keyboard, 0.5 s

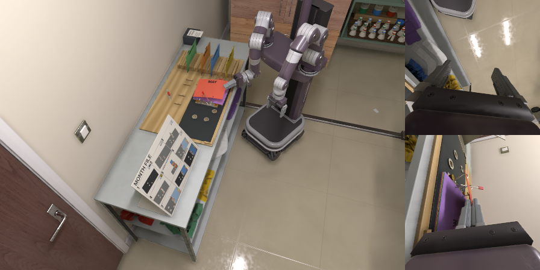R 64 1389 1376, -89 11 -45, -8 -99 -8, 5. L 351 1369 1143, 0 100 0, 65 0 -76, 94. Base. Camera 1482, -5 81 58, 100 6 0

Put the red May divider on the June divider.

R> a1 f15 q1 x5
